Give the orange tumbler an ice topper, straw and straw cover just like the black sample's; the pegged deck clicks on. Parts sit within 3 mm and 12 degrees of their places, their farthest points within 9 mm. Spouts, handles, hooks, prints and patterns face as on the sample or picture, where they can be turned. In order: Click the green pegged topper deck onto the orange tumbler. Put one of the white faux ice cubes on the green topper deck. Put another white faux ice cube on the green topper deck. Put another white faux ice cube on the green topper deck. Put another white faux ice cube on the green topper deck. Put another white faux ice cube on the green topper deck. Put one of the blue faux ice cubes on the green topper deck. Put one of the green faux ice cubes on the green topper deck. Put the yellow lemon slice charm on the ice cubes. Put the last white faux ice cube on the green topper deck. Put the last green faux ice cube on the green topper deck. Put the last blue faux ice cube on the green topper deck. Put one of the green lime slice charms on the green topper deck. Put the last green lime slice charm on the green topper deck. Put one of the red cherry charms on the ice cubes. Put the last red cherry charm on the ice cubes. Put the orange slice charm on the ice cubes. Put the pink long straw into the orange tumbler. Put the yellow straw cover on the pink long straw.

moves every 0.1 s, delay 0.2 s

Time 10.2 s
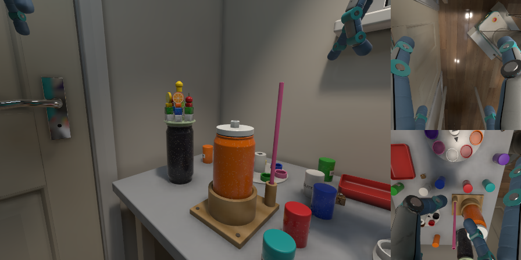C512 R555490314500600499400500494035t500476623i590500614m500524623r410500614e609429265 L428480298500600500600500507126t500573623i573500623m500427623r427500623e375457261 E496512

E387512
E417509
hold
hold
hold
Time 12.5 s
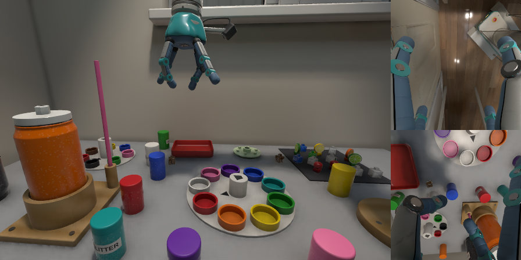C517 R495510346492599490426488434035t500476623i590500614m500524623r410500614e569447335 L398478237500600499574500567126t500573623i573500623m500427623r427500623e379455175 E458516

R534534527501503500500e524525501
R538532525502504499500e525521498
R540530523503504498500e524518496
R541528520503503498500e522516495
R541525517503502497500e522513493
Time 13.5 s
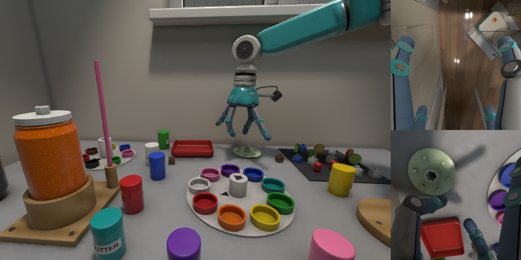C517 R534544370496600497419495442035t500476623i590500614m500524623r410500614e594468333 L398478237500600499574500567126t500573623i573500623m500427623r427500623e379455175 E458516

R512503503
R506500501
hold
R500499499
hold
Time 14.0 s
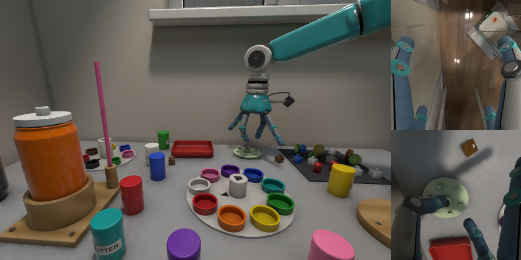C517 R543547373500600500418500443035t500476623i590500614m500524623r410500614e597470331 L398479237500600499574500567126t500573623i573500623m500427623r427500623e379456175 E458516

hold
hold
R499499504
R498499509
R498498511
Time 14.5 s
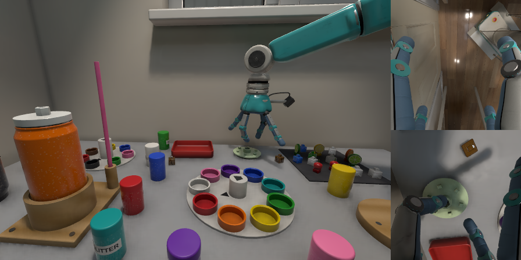C517 R543547373500600500418500443035t500476623i590500614m500524623r410500614e597470331 L398479237500600499574500567126t500573623i573500623m500427623r427500623e379456175 E458516

R498498512
R498499509
R499499505
R500498502
hold
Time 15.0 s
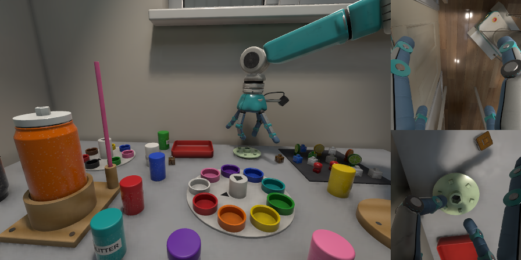C517 R542548379500600500418500443035t500476623i590500614m500524623r410500614e594472333 L398479237500600499574500567126t500573623i573500623m500427623r427500623e379455175 E458516

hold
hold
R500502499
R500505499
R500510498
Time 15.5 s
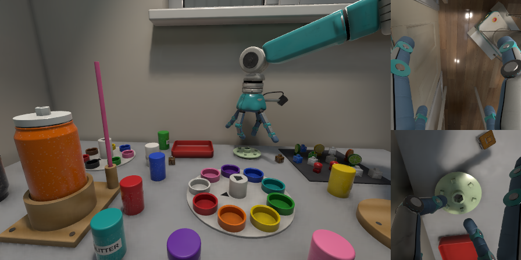C517 R542547379500600500418500443035t500476623i590500614m500524623r410500614e594472334 L398479237500600499574500567126t500573623i573500623m500427623r427500623e379455175 E458516

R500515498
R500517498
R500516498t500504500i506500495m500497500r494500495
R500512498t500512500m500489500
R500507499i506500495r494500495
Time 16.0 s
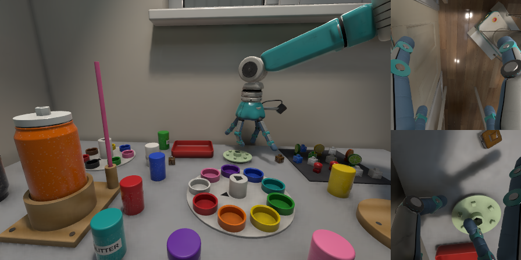C517 R541554379500600500418500443035t500476623i590500614m500524623r410500614e593474334 L398479237500600499574500567126t500573623i573500623m500427623r427500623e379455175 E458516

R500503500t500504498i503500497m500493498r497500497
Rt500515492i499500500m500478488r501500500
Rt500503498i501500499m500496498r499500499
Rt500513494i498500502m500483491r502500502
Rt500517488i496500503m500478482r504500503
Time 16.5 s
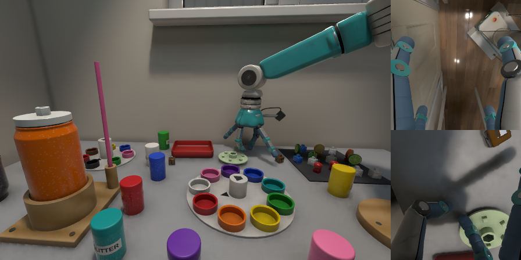C517 R541559379500600500418500443011t500488621i595500610m500512620r405500610e592476335 L398479237500600499574500567126t500573623i573500623m500427623r427500623e379455175 E458516

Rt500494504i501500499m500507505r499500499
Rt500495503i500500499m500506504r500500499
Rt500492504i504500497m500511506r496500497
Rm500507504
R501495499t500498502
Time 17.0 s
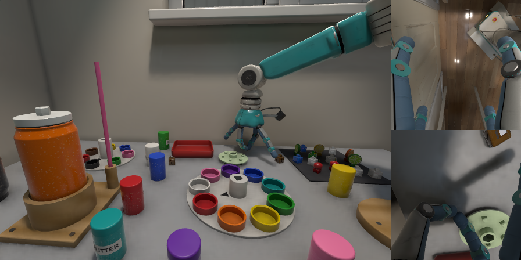C517 R541559379500600500418500443002t500491621i594500610m500506619r406500610e592476335 L398479237500600499574500567126t500573623i573500623m500427623r427500623e379455175 E458516

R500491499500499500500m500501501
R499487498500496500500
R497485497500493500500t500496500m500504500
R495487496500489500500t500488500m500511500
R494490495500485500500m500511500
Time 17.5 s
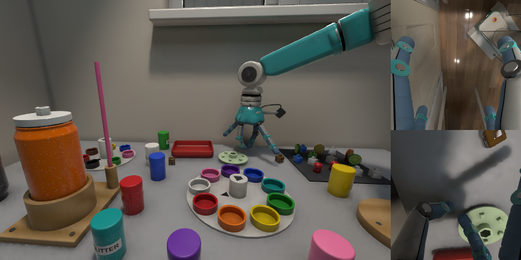C517 R541556378500600500420500440012t500487624i596500609m500513623r404500609e593475335 L398479237500600499574500567126t500573623i573500623m500427623r427500623e379455175 E458516

R493494494500483500500
R492496493500482500500
R492496493500481500500
R492496493500481500500
R492496493500482500500
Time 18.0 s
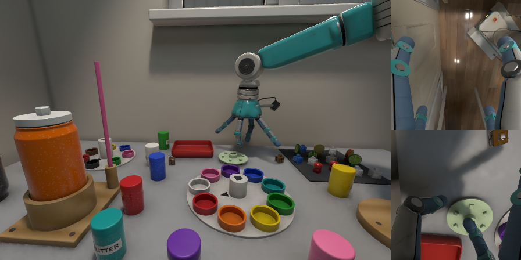C517 R537551375500600500439500421034t500476624i596500609m500523623r404500609e593474335 L398479237500600499574500567126t500573623i573500623m500427623r427500623e379455175 E458516

R492496493500482500500
R492497493500481500500e497497501
R492497494500481500500
R493496493500482500500
R493496493500482500500
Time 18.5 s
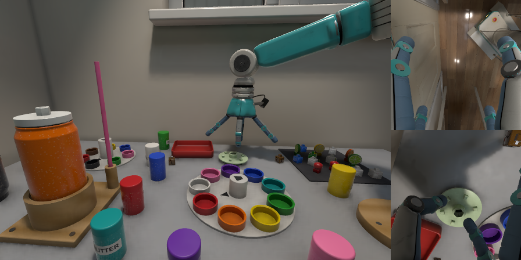C517 R533550372500600500471500404035t500476624i596500609m500524623r404500609e591473335 L398479237500600499574500567126t500573623i573500623m500427623r427500623e379455175 E458516

R494497494500484500500
R494497495500487500500
R496498496500491500500
R498498498500495500500
hold
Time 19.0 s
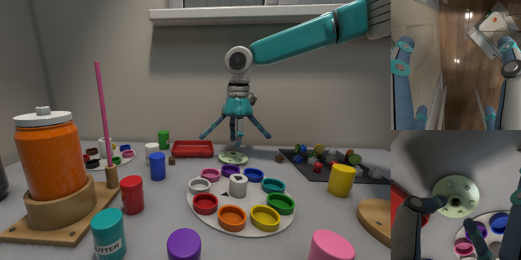C517 R529549369500600500503500400035t500476624i596500609m500524623r404500609e590473336 L398479237500600499574500567126t500573623i573500623m500427623r427500623e379455175 E458516

hold
hold
R501502499
R501505499
R500510499500500501500
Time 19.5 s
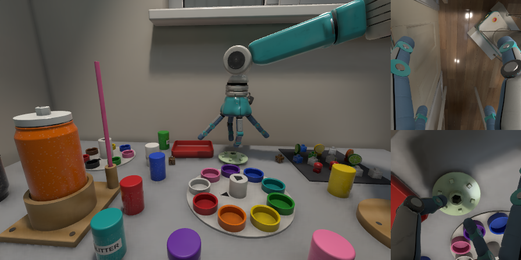C517 R528549368500600500508500400035t500476624i596500609m500524623r404500609e590474336 L398479237500600499574500567126t500573623i573500623m500427623r427500623e379455175 E458516

R500514500
R501516500500501501500
R500514499t500505500m500496500
R500509498t500512500m500489500
R500504499t500509496i499500501m500487495r501500501
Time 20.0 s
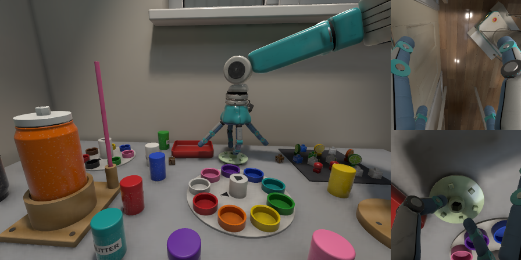C517 R528555368499600500507500400035t500476624i596500609m500524623r404500609e589476337 L398479237500600499574500567126t500573623i573500623m500427623r427500623e379455175 E458516

R501501500t500503500i500500499m500497500r500500499
R501500500t500505498m500494497
Rt500517492i498500501m500480489r502500501
Rt500527483i497500502m500466475r503500502
Rt500529479i496500503m500462468r504500503
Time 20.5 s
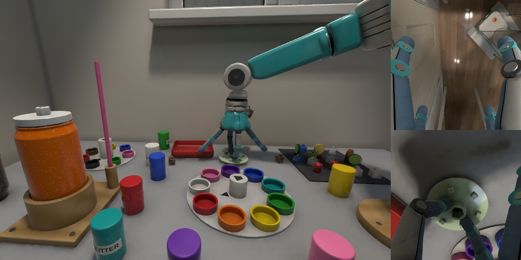C517 R528558368499600500507500400021t500483623i594500610m500517623r406500610e589478337 L398479237500600499574500567126t500573623i573500623m500427623r427500623e379455175 E458516

Rt500528479i496500503m500462467r504500503
Rt500528478i497500502m500461466r503500502
Rm500461465
Rt500528478m500460464
R501495499t500528477i501500499m500460463r499500499
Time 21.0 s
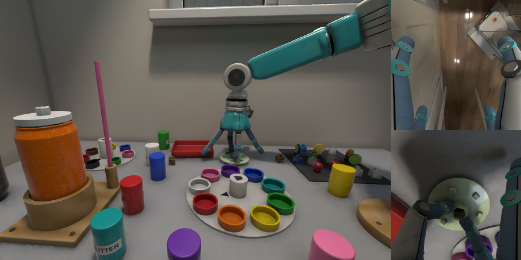C517 R528559368499600500507500400015t500487622i585500617m500516622r415500617e589478337 L398479237500600499574500567126t500573623i573500623m500427623r427500623e379455175 E458516

R500489499
R497479498500501500500
R493471496500503500500
R485465493500505500500
R478463490500508500500e489487503
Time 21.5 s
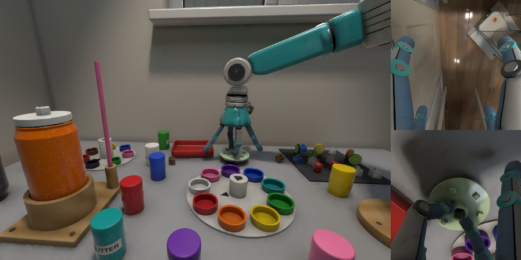C517 R527554368499600500506500400015t500487621i581500620m500516622r419500620e589476336 L398479237500600499574500567126t500573623i573500623m500427623r427500623e379455175 E458516

R471461487500510500500
R466461485500511500500
R464462484500512500500
R464462483500512500500
R464462483500512500500
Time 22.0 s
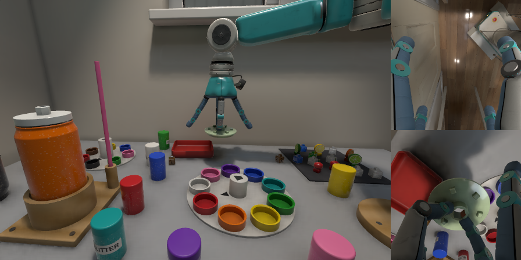C517 R514534362499600500490500400015t500488621i581500620m500516622r419500620e583470338 L398478237500600499574500567126t500573623i573500623m500427623r427500623e379455175 E458516

R465462484500513500500
R465462484500513500500
R465462484500512500500e464485501
R464461484500512500500e464482498
R464461484500512501500
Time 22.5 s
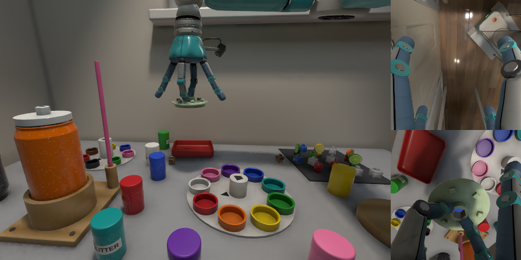C517 R494514354499600500467500406015t500488621i581500620m500516622r419500620e566465341 L398478237500600499574500567126t500573623i573500623m500427623r427500623e379455175 E458516

R465462484500512501500
R465462484500512500500
R465462484500512500500
R465462483500512500500
R465463483500512500500e461474477
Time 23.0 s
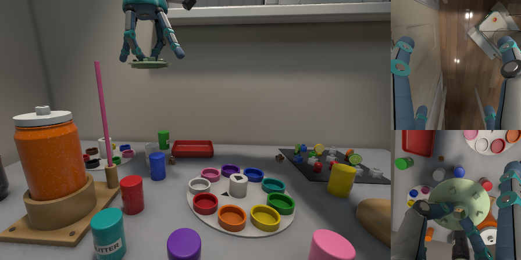C517 R474493345500600500446500416015t500488621i581500620m500516622r419500620e545456339 L398478237500600499574501567126t500573623i573500623m500427623r427500623e379455175 E458516

R466466482500512500500t500527478m500460462e462473473
R468477479500512501500e466485477
R470492476500512501500e471494481
R473509473500512500500
R475522469501512500500
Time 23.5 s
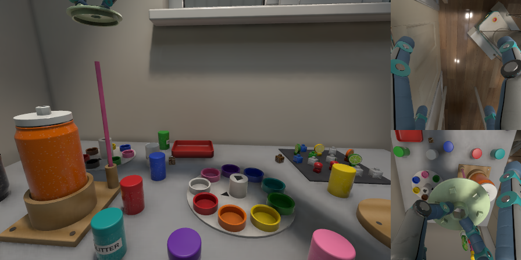C517 R454476335500600500428500431015t500487621i581500620m500516622r419500620e523444327 L398479237500600499574500567126t500573623i573500623m500427623r427500623e379455176 E458516

R477530466501512500500
R479531467500512501500
R482529470499511501500
R485522476500509500500e486507492
R490514484500506500500e490503493
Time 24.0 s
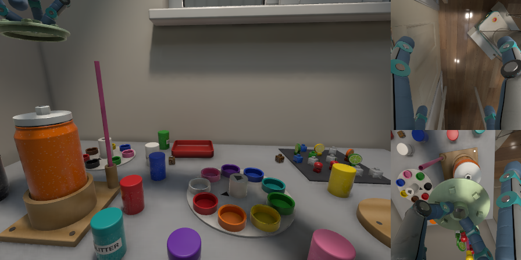C517 R440488319500600501414500450015t500487621i581500620m500516622r419500620e512448321 L398478237500600499574500567126t500573623i573500623m500427623r427500623e379455175 E458516

R495506490
R499502496
hold
hold
hold
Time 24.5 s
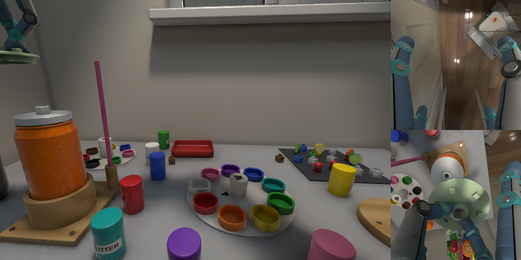C517 R435496311500600500409500458015t500487621i581500620m500516622r419500620e507450319 L398478237500600499574500567126t500573623i573500623m500427623r427500623e379455175 E458516

R503501500
R506505501
R510511503500501501500
R514516505
R515519505499500501500
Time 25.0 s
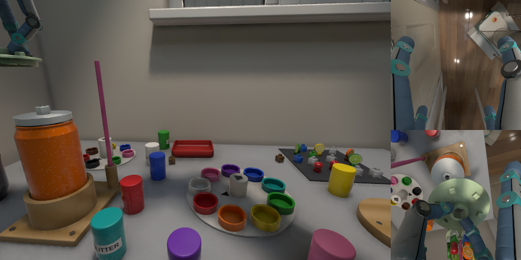C517 R436497311500600500409500458015t500487621i581500620m500516622r419500620e508451320 L398478237500600499574500567126t500573623i573500623m500427623r427500623e379455175 E458516

R515521504499499501500
R511519503
R506515501
R503510500t500527479
R501505500
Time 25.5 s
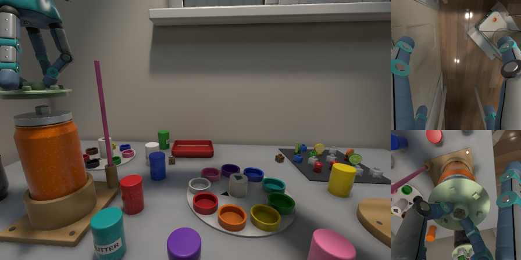C517 R443508314498600499409498458015t500487621i581500620m500516622r419500620e516456328 L398478237500600499574500567126t500573623i573500623m500427623r427500623e379455175 E458516

hold
hold
hold
R501500499
R501502499
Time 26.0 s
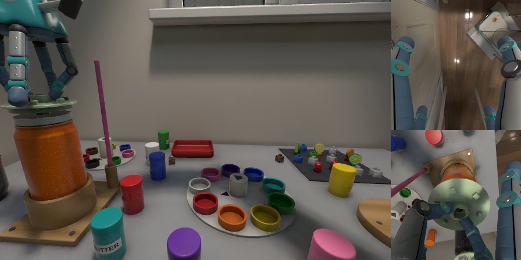C517 R444511314498600499409498458015t500487621i581500620m500516622r419500620e516458329 L398478237500600499574500567126t500573623i573500623m500427623r427500623e379455175 E458516

R500504499
R500504499500500501500
R501504499e501500501
R501504500e500499500
R500504500
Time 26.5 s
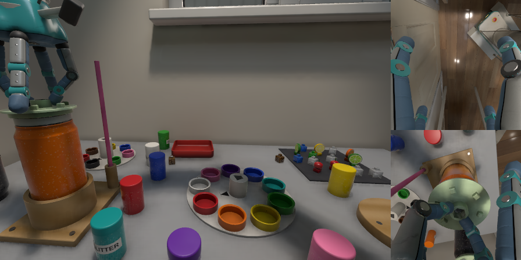C517 R444513314498600499409497458015t500487621i581500620m500516622r419500620e516459329 L398478237500600499574500567126t500573623i573500623m500427623r427500623e379455175 E458516

R500503499
R500505499
R500506500
R501507500
R500508500
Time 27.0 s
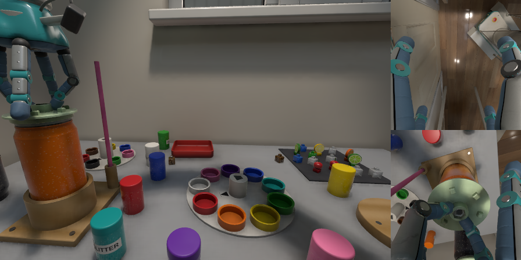C517 R443515314497600499409497458015t500487621i581500620m500516621r419500620e516459329 L398478237500600499574500567126t500573623i573500623m500427623r427500623e379455176 E458516

R500510500
R500511500
R500513500t500528478m500460464
R500514500
R500515500
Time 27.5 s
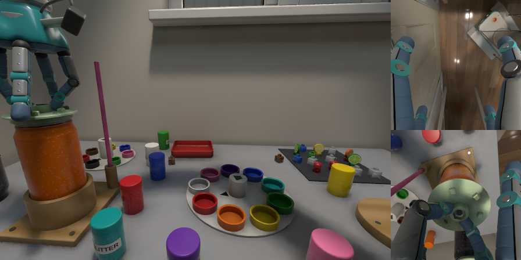C517 R443515314497600499409497458015t500488621i581500620m500516621r419500620e516459329 L398478237500600500574500567126t500573623i573500623m500427623r427500623e379455176 E458516

R500517500
R500518500
R500520500
hold
R499500501500500500500
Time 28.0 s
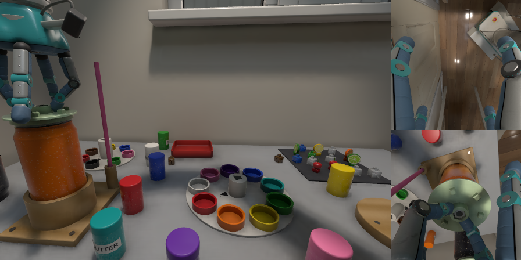C517 R443516314496600500409496458015t500488620i581500620m500516621r419500620e516460330 L398478237500600500574500567126t500573623i573500623m500427623r427500623e379456176 E458516

R499500501500500499500
hold
hold
hold
hold
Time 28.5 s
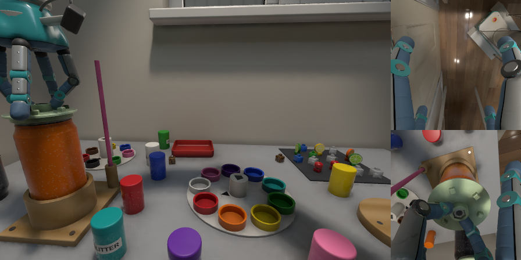C517 R443515314497600499409497458015t500487621i581500620m500515621r419500620e516459329 L398478237500600499574500567126t500573623i573500623m500427623r427500623e379455175 E458516

R502501499499506499500
R502501499499512499500
R501501500500515500500
R501501499501515500500
R502501499500514500500
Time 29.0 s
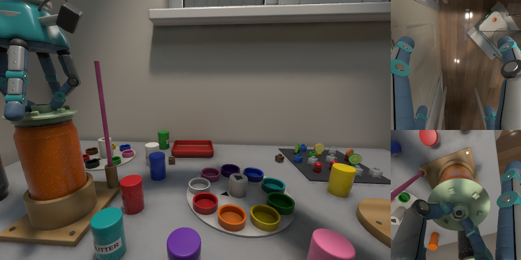C517 R444515314497600499406497466015t500487621i581500620m500516621r419500620e516459329 L398478237500600499574500567126t500573623i573500623m500427623r427500623e379455175 E458516

R502501499500512500500
R501501500500507500500
hold
hold
R501500500t500523485i502500498m500467476r498500498
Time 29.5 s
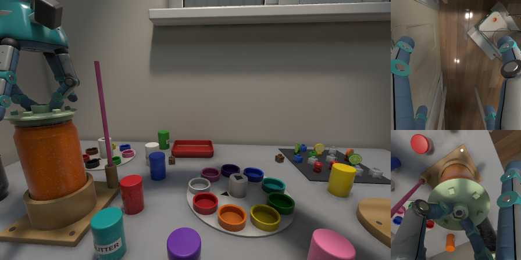C517 R444515314497600500401497487015t500487621i581500620m500516621r419500620e517458329 L398478237500600499574500567126t500573623i573500623m500427623r427500623e379455175 E458516

Rt500508496i501500500m500487494r499500500
R501499499t500499500m500501500
Rt500498500m500502500
R501500500t500497500m500502500
Rt500497500i499500500m500503500r501500500
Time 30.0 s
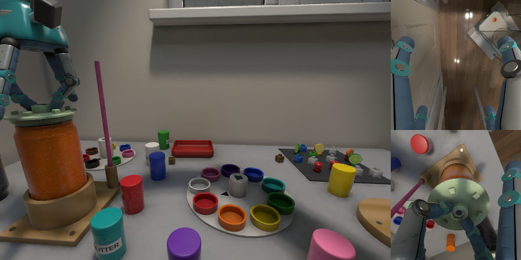C517 R444515314497600500401497487018t500486622i581500620m500517622r419500620e517458329 L398478237500600499574500567126t500573623i573500623m500427623r427500623e379455175 E458516

Rt500496500i501500499r499500499
Rt500496500i502500499m500503500r498500499
Rt500496500m500501500
R500496499
R500491499
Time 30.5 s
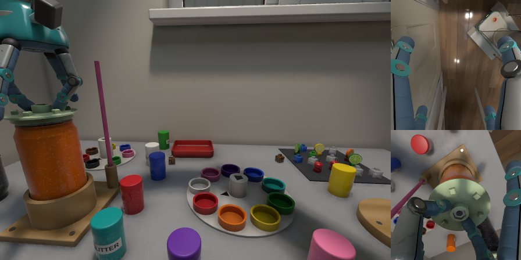C517 R444515314497600500401497487025t500482621i582500619m500520622r418500619e517459329 L398478237500600499574500567126t500573623i573500623m500427623r427500623e379455175 E458516

R501481499500501500500t500499501i504500497m500501500r496500497
R501471499500503500500t500497502i510500492m500501501r490500492e501484495
R501462499500505500500t500501500i512500491m500495498r488500491e501478492 L501499499
R503455499500507500500t500498501i511500491m500501501r489500491
R510461501500509500500t500506498i507500494m500492497r493500494
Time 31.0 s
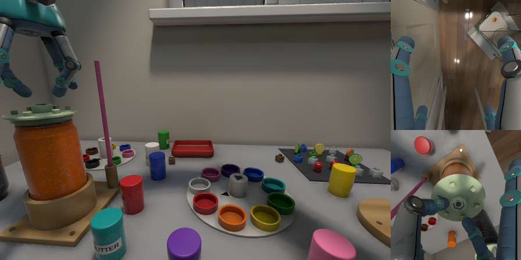C517 R444508314497600500401497489030t500478622i585500617m500521622r415500617e517455328 L398478237500600499574500567126t500573623i573500623m500427623r427500623e379455175 E458516

R519473505500510500500t500498501i505500496m500502501r495500496
R529489509500511500500t500505499i503500497m500493498r497500497
R539505512500511499500t500498501i503500497m500503502r497500497
R545515514500511499500t500504498i502500498m500495498r498500498
R548518516500511500500t500498501i503500497m500504502r497500497e547504517
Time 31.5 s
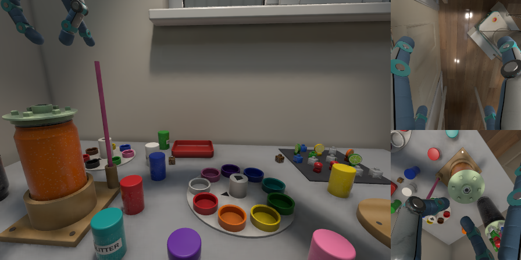C517 R452492316497600500400497507025t500479622i594500611m500518622r406500611e524446328 L398479237500600499574500567126t500573623i573500623m500427623r427500623e379455175 E458516

R548518515500511500500e548504513
R548519515500511500500e548506510
R548519515500510500500
R548519515500511499500
R548519515500511499500m500501500
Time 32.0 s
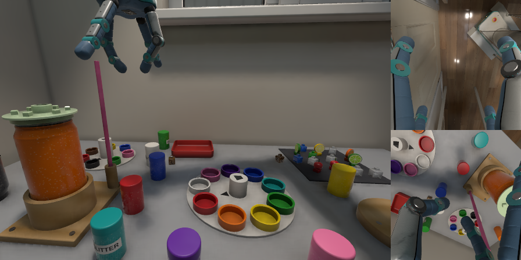C517 R477502324498600501404498528027t500479623i593500611m500519623r407500611e550449337 L398478237500600499574500567126t500573623i573500623m500427623r427500623e379455175 E458516

R548519515500511500500
R548519515500511500500
R548519515500511499500
R548519515500511499500
R548519515500511500500
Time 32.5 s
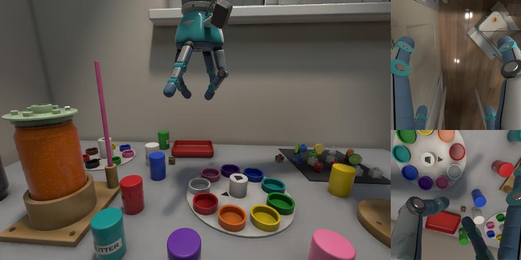C517 R504513333498600501412498547028t500479623i593500611m500521623r407500611e577454336 L398479237500600499574500567126t500573623i573500623m500427623r427500623e379455175 E458516

R548518515500510500500
R547518515499510500500
R547519515499511499500
R548519515500511499500
R548519515500511500500
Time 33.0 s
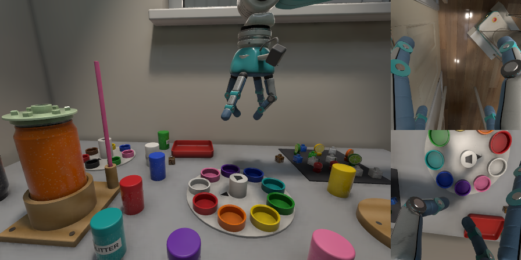C517 R530524342499600501423499564028t500479623i593500611m500521623r407500611e601458326 L398479237500600499574500567126t500573623i573500623m500427623r427500623e379455175 E458516

R548519515500511500500
R548519516500511500500
R547519516500511500500e516501481
R547519515500511499500
R545518514500510500500
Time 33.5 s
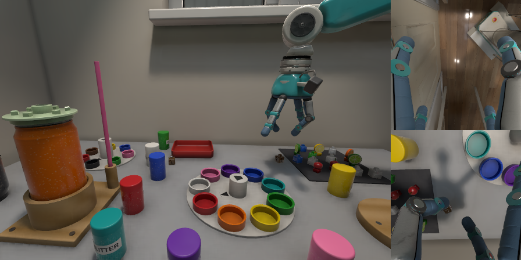C517 R557536351499600501439499579028t500479623i593500611m500521623r407500611e615458313 L398479237500600499574500567126t500573623i573500623m500427623r427500623e379455175 E458516

R539518512500509500500
R530518509500507500500
R518515506500504499500
R508510503
R503504501
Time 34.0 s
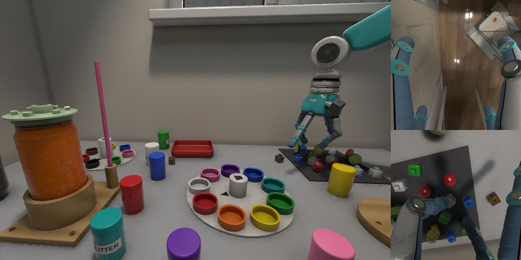C517 R579547358500600500454500589028t500479623i593500611m500521623r407500611e619458307 L398478237500600499574500567126t500573623i573500623m500427623r427500623e379455175 E458516

hold
R501499499
R500499499
hold
hold
R500499500
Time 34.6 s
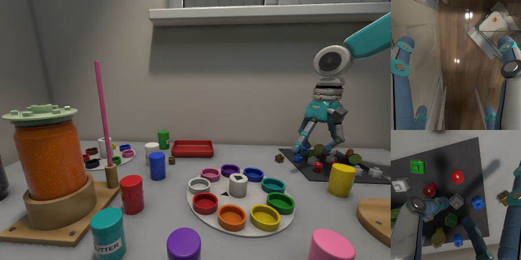C517 R582550359501600500455500589028t500479623i593500611m500521623r407500611e618458308 L398478237500600499574500567126t500573623i573500623m500427623r427500623e379455175 E458516

hold
R500499500
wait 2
R500502500
R500505501
R501511502500500501500
R501515502
R501515502
